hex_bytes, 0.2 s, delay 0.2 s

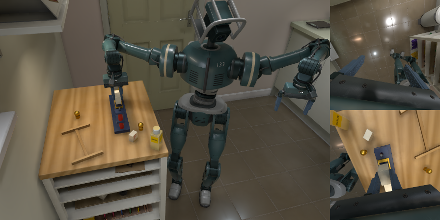R -219 680 987, 0 100 1, -97 1 -26, 25. L 562 636 846, 0 100 0, -98 0 20, 110. Base. Camera 1845, 1 61 79, 100 -2 0

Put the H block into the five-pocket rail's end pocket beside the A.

8017FF8587E77F37F1FFA800800800800800800000800800800
